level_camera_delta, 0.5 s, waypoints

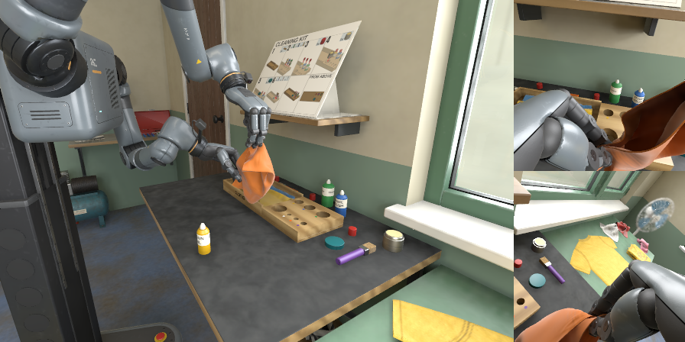R -3 129 686, 1 100 2, 70 1 -71, 0, tips 15 40 124, 24 51 125, 6 50 126, -13 48 121. L -51 249 774, 56 75 -35, -54 1 -84, 0, tips 16 -38 124, 24 -52 125, 6 -52 125, -13 -47 121. Camera 417, 0 29 96, 100 1 0

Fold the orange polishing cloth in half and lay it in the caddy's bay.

R502514504505465498500t509541476i498474486m500484491r500500500 L491490523508512511500t507458477i498527486m500514492r499500500
